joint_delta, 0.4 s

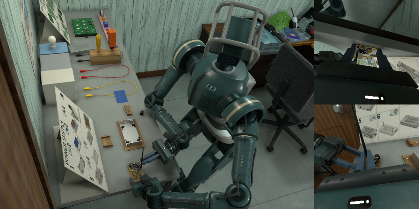R joints 34 0 -90 98 -46 -91 -97, 416 107 62, 98 8 -17, 8 -100 0, 6. L joints 64 54 -87 87 131 -55 92, 456 159 16, -7 -78 -62, 100 -9 0, 61. Torso joints 361. Base. Camera 778 715 1129, -38 -60 -70, -90 42 12

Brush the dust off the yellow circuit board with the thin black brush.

R498493501490500502501494 L501499500500499500500490 B500500500
